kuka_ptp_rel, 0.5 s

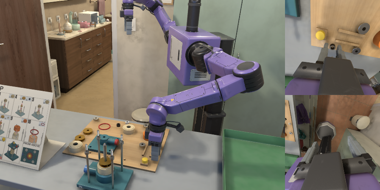R joints 160 56 57 116 89 126 -171, 360 -224 399, 0 0 -100, 0 -100 0, 94. L joints 66 104 90 119 -74 -79 14, 334 480 31, 0 0 -100, -40 -92 0, 29. Torso joints 793. Base. Camera 552 1303 676, -17 -90 -41, -98 18 3

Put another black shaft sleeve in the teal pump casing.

R: PTP_REL {A1 -0.04, A2 -0.06, A3 0.01, A4 -0.04, A5 0.02, A6 -0.03, A7 0.02}
L: PTP_REL {A1 -0.01, A2 -0.11, A3 -0.30, A4 -0.10, A5 -0.26, A6 0.29, A7 -0.10}
L: GRIP(11.8)
